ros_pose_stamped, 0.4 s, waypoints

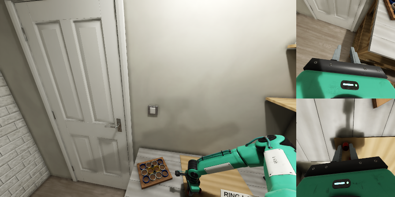R 417 -461 799, 0 -1 -100, 91 -42 0, 24. L 434 189 863, 63 -27 -73, -40 -91 -1, 30. Base. Camera 139 -39 1605, 85 -38 -35, -41 -91 0
right_pose: {position: {x: 0.4171, y: -0.4606, z: 0.7990}, orientation: {x: 0.842, y: 0.539, z: -0.004, w: 0.001}}
right_gripper: {position: 0.0244}
left_pose: {position: {x: 0.4343, y: 0.1889, z: 0.8631}, orientation: {x: 0.909, y: -0.194, z: 0.361, w: 0.070}}
left_gripper: {position: 0.0299}
base: {forward: 0.0000, left: 0.0000, turn_left: 0.000}

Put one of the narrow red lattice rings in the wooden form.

right_pose: {position: {x: 0.4172, y: -0.4608, z: 0.8079}, orientation: {x: 0.842, y: 0.539, z: -0.004, w: 0.002}}
right_gripper: {position: 0.0000}
left_pose: {position: {x: 0.4342, y: 0.1889, z: 0.8631}, orientation: {x: 0.909, y: -0.194, z: 0.361, w: 0.070}}
base: {forward: 0.0000, left: 0.0001, turn_left: 0.000}
